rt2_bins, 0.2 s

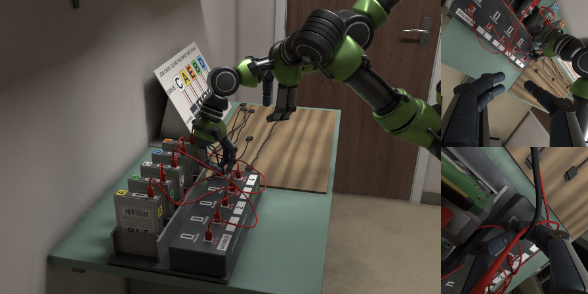R 622 111 96, -17 -11 -98, -62 -76 20, 2, tips 0 -1 142, 12 12 143, -12 24 147. L 470 223 322, 27 -27 -93, 52 -76 37, 31, tips 0 25 145, 12 -24 147, -12 -23 147. Base. Camera 312 1192 690, 25 -87 -43, -96 -27 -2

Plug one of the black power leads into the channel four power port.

0 128 128 128 128 128 128 255 128 128 128 128 128 128 128 128 128 128 128 128 128 128 128 191 128 128 128 128 128 128 128 128 128 128 128 128
